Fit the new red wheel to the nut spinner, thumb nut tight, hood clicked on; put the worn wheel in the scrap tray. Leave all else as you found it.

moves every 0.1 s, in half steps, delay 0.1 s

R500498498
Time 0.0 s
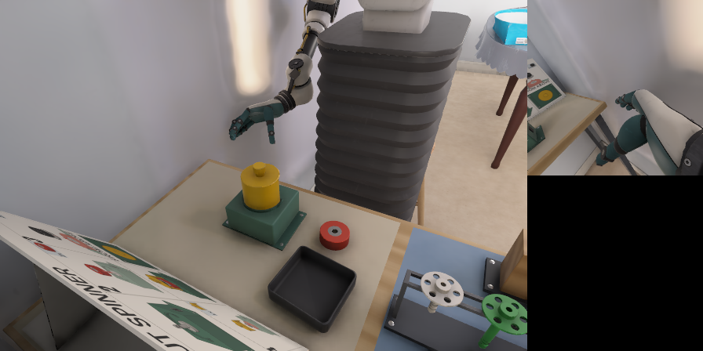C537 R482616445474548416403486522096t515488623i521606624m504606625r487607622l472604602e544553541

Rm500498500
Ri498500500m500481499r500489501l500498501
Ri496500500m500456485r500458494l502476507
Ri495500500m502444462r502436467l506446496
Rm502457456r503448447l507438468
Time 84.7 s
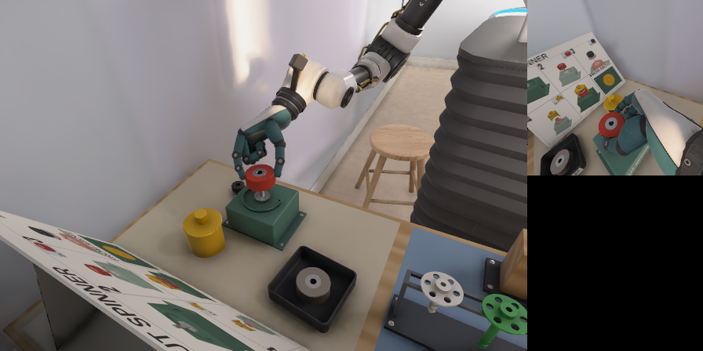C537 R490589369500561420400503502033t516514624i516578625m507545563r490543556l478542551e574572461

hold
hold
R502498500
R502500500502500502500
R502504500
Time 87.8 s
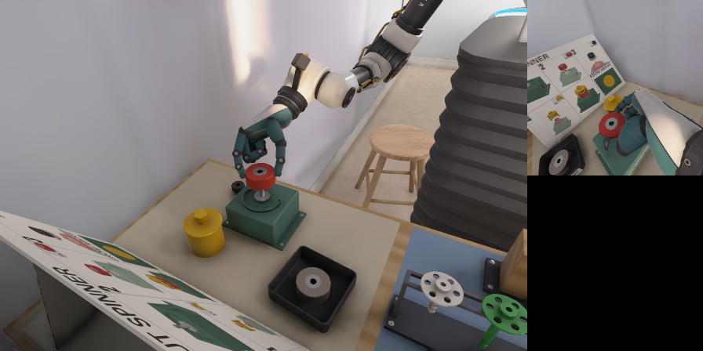C537 R490589369499562421400501502033t515514624i516578625m507545563r490543556l478542551e574573461

R502504500
R502506500
R502508500t503524496
R502508500
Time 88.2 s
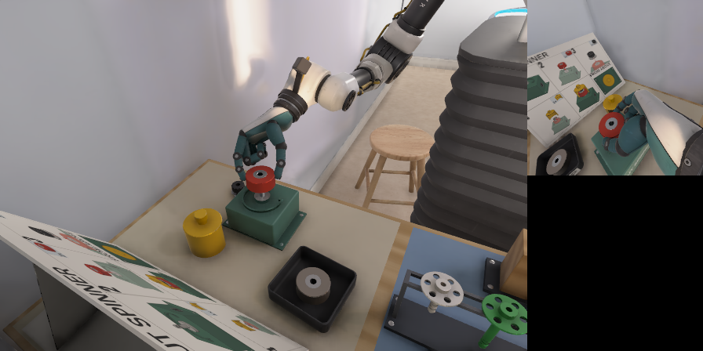C537 R490591369499562422400500502033t515514624i516578625m507545563r490543556l478542551e575573460

R502508500
R502508498
R502508498
R502506498
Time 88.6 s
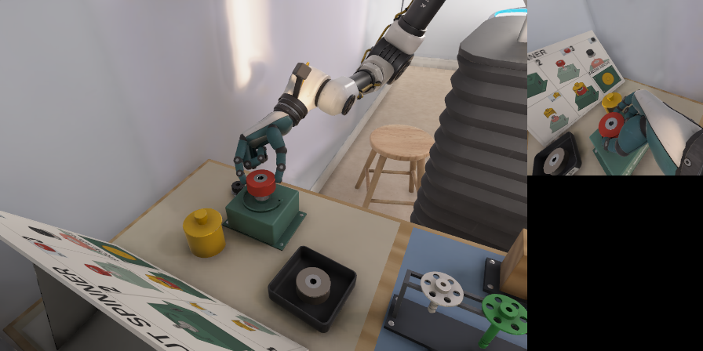C537 R490593369499562422400500502033t516514624i516578625m507545563r490543556l478542551e576573459

R502508500
R502508500
R502508500
R502508500
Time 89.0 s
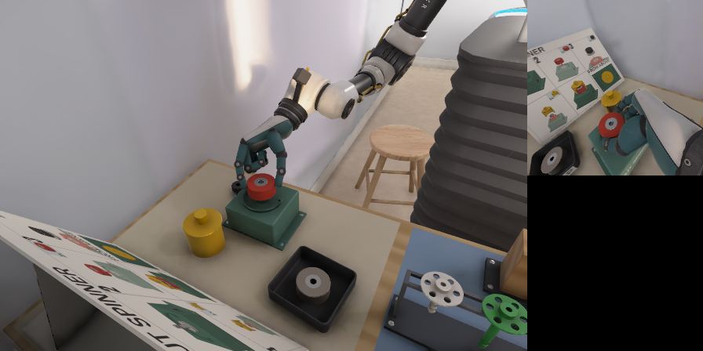C537 R490596369499562421400500502033t516514624i516578625m507545563r490543556l478542551e577574459

R502508500
R502506498
R502502498
hold
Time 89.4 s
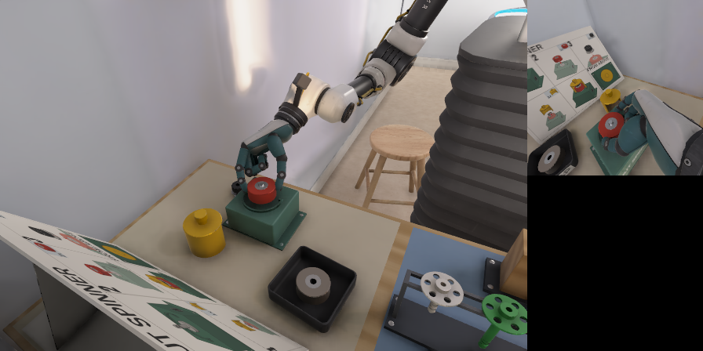C537 R490598369499562422400500502033t516514624i516578625m507545563r490543556l478542551e577574458

hold
Rt501513499i501488499
Rt500499500i500499500
Rt500498500i500502500
Rt500496500i500504500
Rt500493500i500507500m500499503r500499502l500499501
Rt500494500i500507500m500499507r501496504l501498504
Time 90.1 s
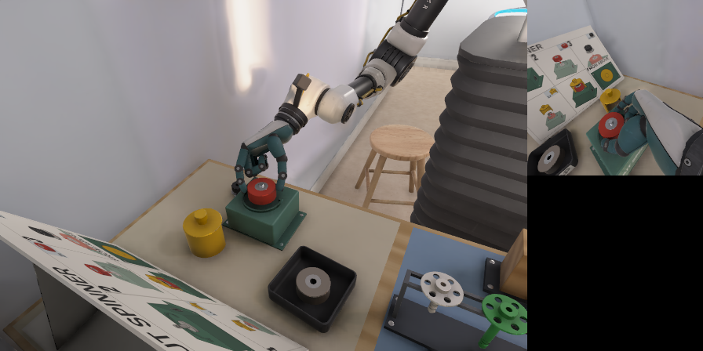C537 R490598369498562421400500502038t516510625i515581626m507545563r490543556l478542551e577574458

Rt500497500i500504500m500498507r500499505l500499503
Rm500499507r500499503l501498505
Rt499501500m500500505r500500506l500500503
Rl500500503
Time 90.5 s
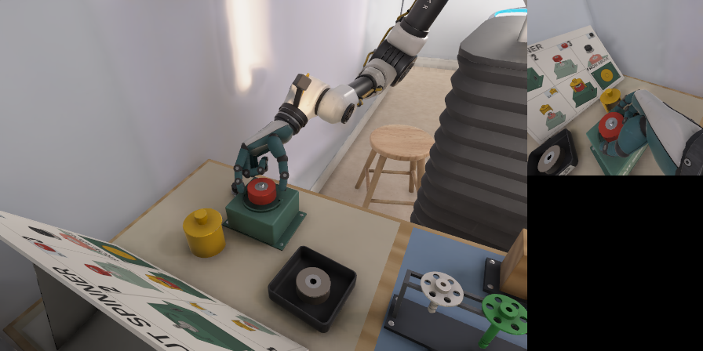C537 R490598369499562421400500502044t516506625i515587626m507543571r490541561l478540556e577574458

R502486500m500501502r500499505l500500502
R502466500t500501500r500500502
R498456506506496502500
R494462516516486506500l501500501
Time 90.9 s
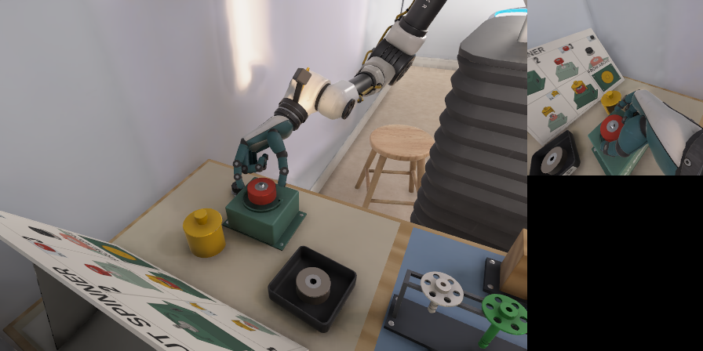C537 R490594369499562422400500502043t515507624i515587626m507544574r490540566l478540558e577574459

R490476524524478510500
R488492530528476512500
R488504530528476512500l500499501
R488510530528476512500
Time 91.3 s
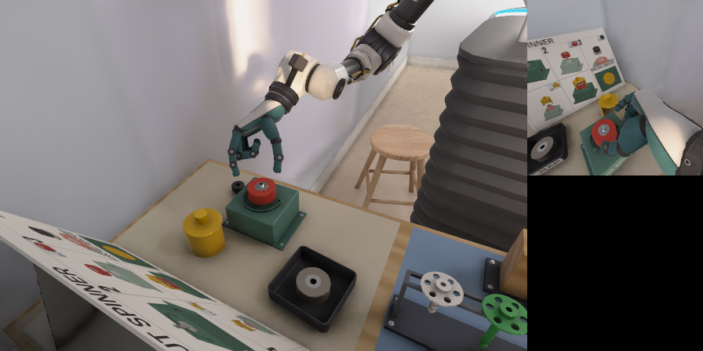C537 R488591375504574433401494487043t515507624i515587626m507544574r490540566l479540559e569569465

R488512528528476512500
R488514526528476512500
R490516526530476512500
R490518524530476512500
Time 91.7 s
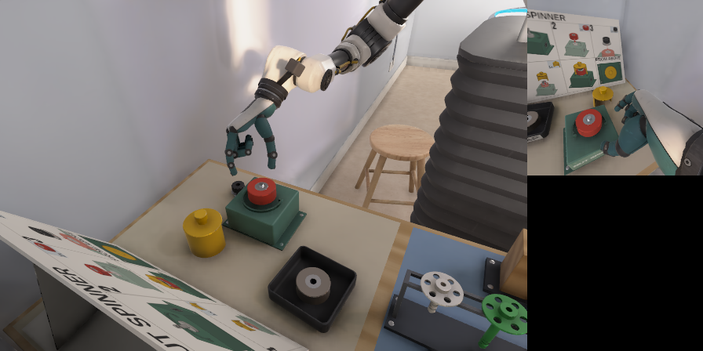C537 R486595381508587451405491469043t515507624i515587626m507544574r490540566l478539560e563564469

R492520520528476512500
R494522518528476512500
R496524514528476512500
R496524512528476512500
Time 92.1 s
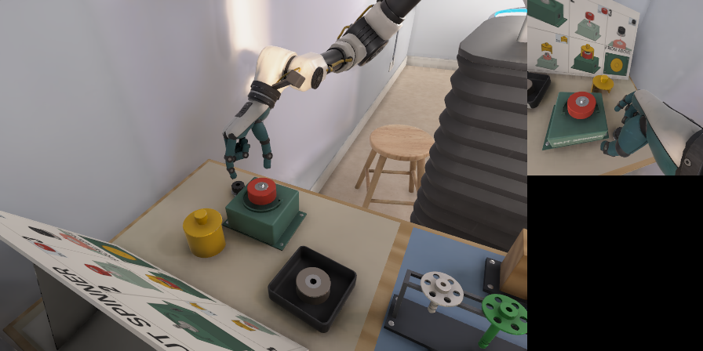C537 R484600387507595471413492451043t515507624i515587626m507544574r490540566l478539560e561563468

R498528508528476512500
R498530506528476512500
R500530502526478510500
R500522500522484510500
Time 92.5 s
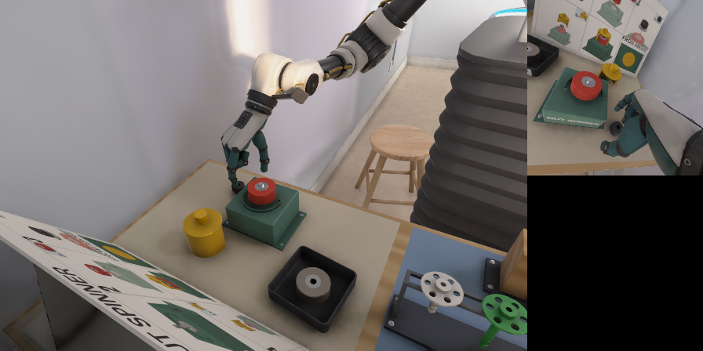C537 R483607389503600491423497436043t515507624i515587626m507544574r490540566l478539560e561565462

R502514498514490506500
R504506500
R502498500502498502500
R502496500
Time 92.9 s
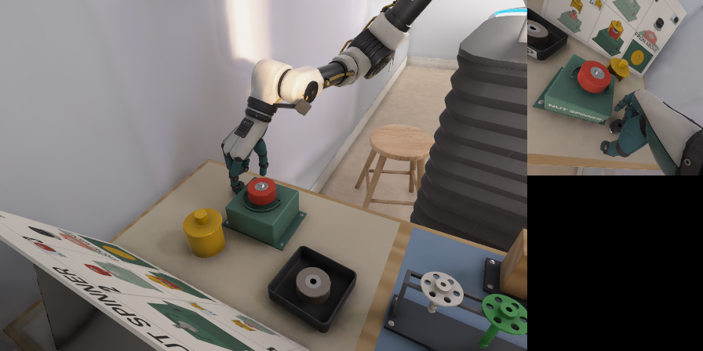C537 R483610389501600500428500431043t515507624i515587626m507544574r490540566l478539560e562567457

hold
Rt500504500i500496500
R498496500500494500500
R492496502500488500500t500504500i500496500
R484496504500480500500t500504500i500496500
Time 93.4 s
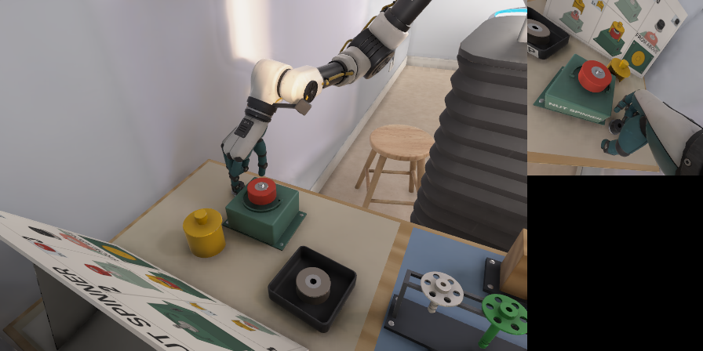C537 R482610390500600500430500429038t515510625i515583626m507544574r490540566l478539560e562567457

R480496506500474500500i500495500
R480496504500470500500t500503500
R480500506500470500500t500503500i500495500
R482508504498474500500t500504500i500495500
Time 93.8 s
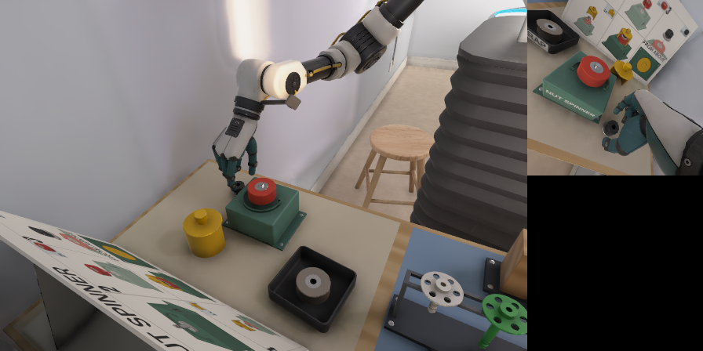C537 R478610391500600500444500417032t515514624i515578626m507544574r490540566l478539560e557563457

R486514504500478500500t500504500i500495500
R492520502500486500500t500504500i499494500
R498520500500494500500t500504500i500494500
R502514500t500504500i500494500
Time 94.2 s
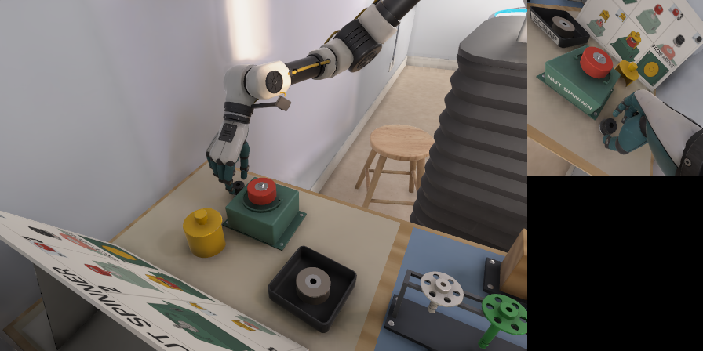C537 R475614391500600500456500410025t515518625i515572626m507544574r490540566l478539560e553561455

Rt500505500i500494500
Rt500505500i500494500
Rt500505500i500494500
Rt500502500i500498500
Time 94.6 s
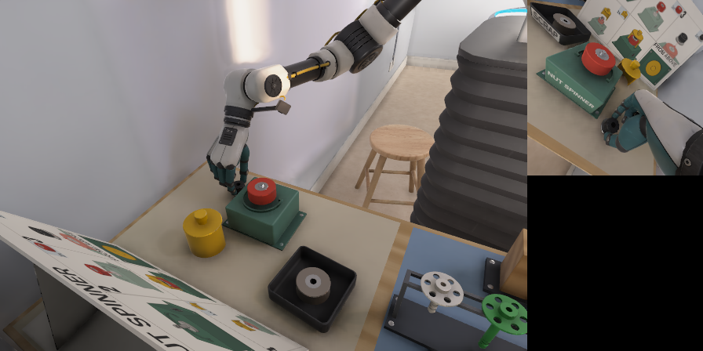C537 R475616391500600500456500410017t515523625i515566626m507544574r490540566l478539560e553562454

Rt500506499i501492498l500500499
Rt501513497i502486496m500500497r500500497l501500497
R502498500t501518495i503482493
Rm500500497r500500497
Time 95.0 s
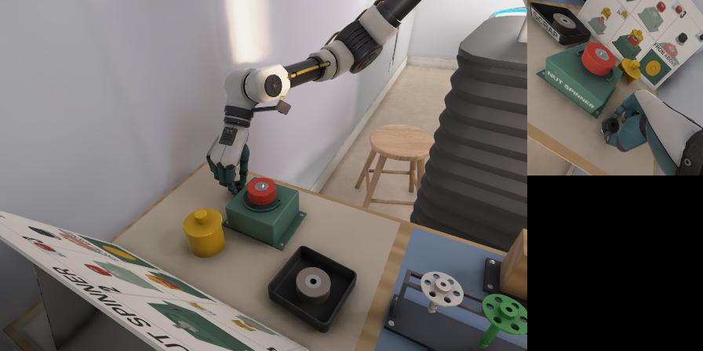C537 R475616391500600500456500410015t515524625i515564626m507544572r490540564l479539558e553562454

Rt501519495i503481494m500500497r500500497l501501497
Ri503482494m500500497r500500497
Rm500500497
Rm500500497r500500497l500500498
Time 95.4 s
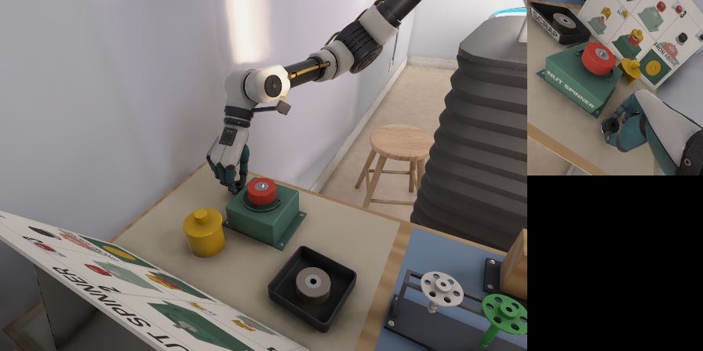C537 R475616391500600500456500410014t515524624i516563625m507544569r490540561l479540555e553562454

hold
Rm500500497r500501497l500500498
R504496500
Rt502519495m500500497l500501499
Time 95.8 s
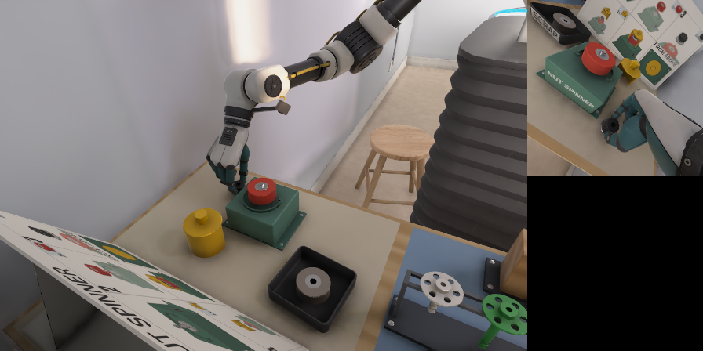C537 R475616391500600500456500410014t515524624i516563625m507544565r491540558l479540553e553562454

Rm500501498r499501499l500501499
hold
hold
R502482500i502482494r500501499l500501499
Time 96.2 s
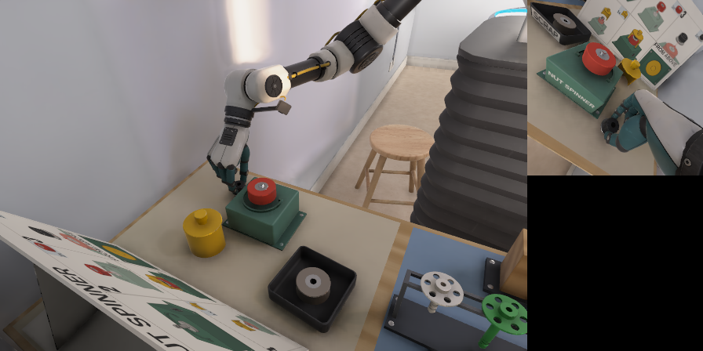C537 R475616391500600500456500410015t515524624i516563625m507545563r490541557l479541552e553562454

R504466500500498500500
R506440496500490500500
R510424490500482500500
R514420482500472500500
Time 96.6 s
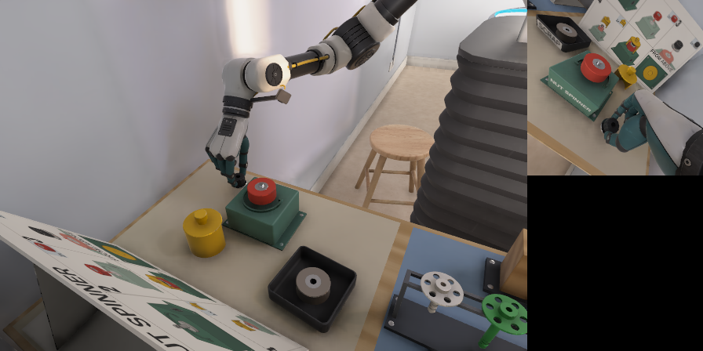C537 R476608391500600500459500409015t516524624i515563625m507545563r490542556l478542551e552560456

R518430478500464500500
R518442476500462500500
R518452474500462500500
R518460474500460498500
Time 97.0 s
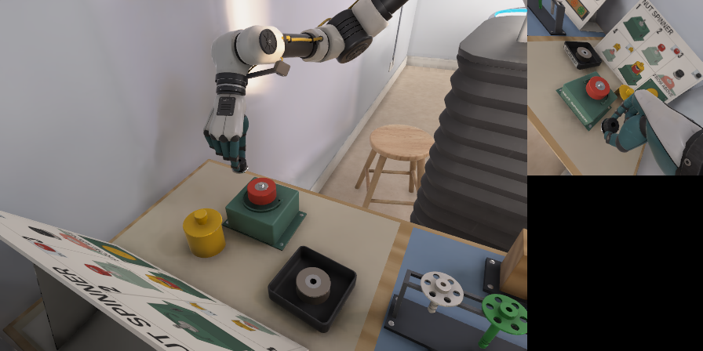C537 R479595386500600500483500402015t516524624i515563625m507545563r490542556l478542551e547555456

R518466476500460498500
R518470476500462500500
R518472476500462500500
R518474476500462500500
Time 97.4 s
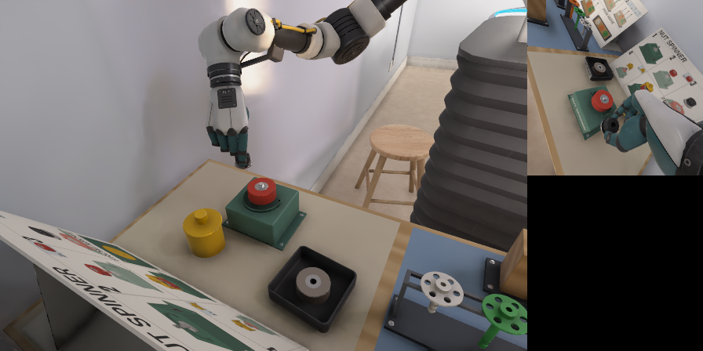C537 R482589381500600500510500401015t516524624i515563625m507545563r490542556l478542551e543553448

R518476476500460500500
R518478476500460500500
R520480476500462500500
R520480476500462500500
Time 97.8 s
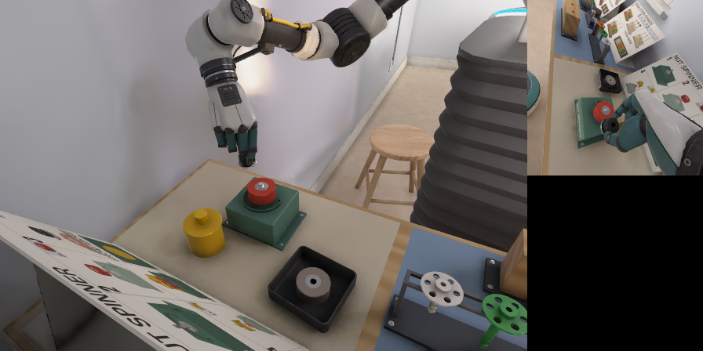C537 R485585376500600500538500407015t516524624i515563625m507545563r490542556l478542551e540551438

R518484478502462500500
R518488478502462500500
R520492476500462500500
R518500476500462500500
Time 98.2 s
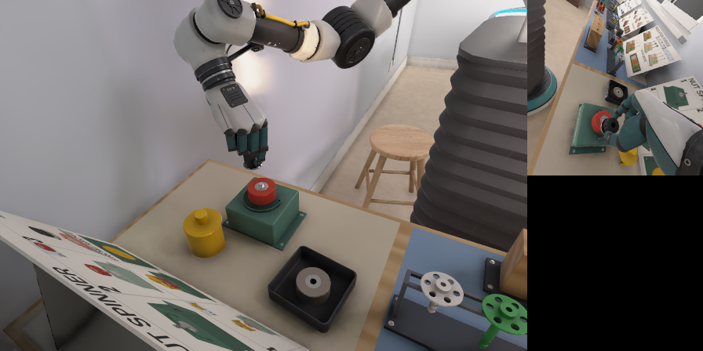C537 R488583371500600500561500421015t516524624i515563625m507545563r490542556l478542551e539548426

R518510478500464500500
R516524484500472500500
R510530490500482500500
R506522498
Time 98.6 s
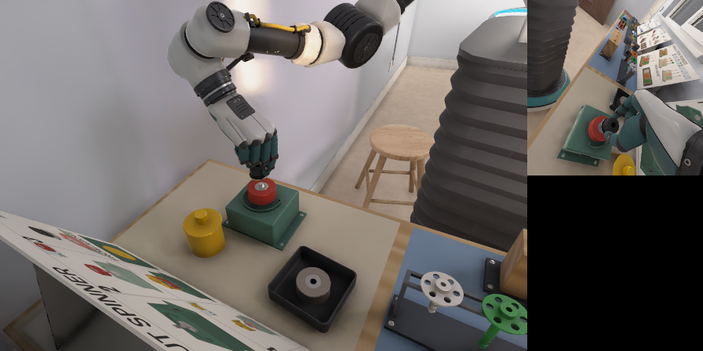C537 R491587367501600500577499437015t516525624i515563625m507545563r490542556l478542551e539544416

hold
R504498502
hold
hold
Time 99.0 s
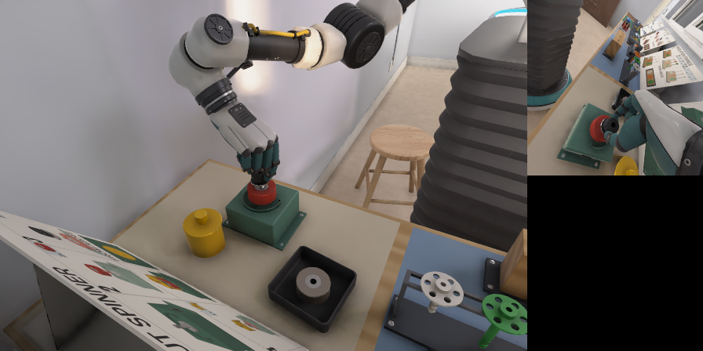C537 R491589367501600500579499438015t516525624i515563625m507545563r490542556l478542551e540544414

R504500498
R504506498500500502500t500519495r500501500
R504508500
R506504500500502502500
